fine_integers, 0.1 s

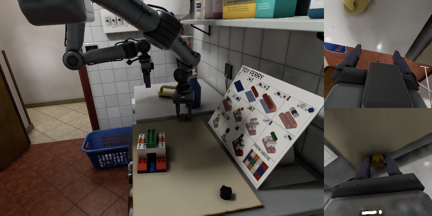R 438 -1 28, -1 0 -100, -94 35 1, 45. L 294 260 137, 0 0 -100, 0 -100 0, 94. Base. Camera 205 -878 474, 13 91 -40, 98 -17 -7
43764,-76,2760,17832,-25828,-112,4513,29353,25981,13709,-31415,0,-1,9400,0,0,0

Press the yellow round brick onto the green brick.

43804,-111,2809,17832,-25841,-100,513,29353,25969,13708,-31415,2,-3,9400,-1,12,-1
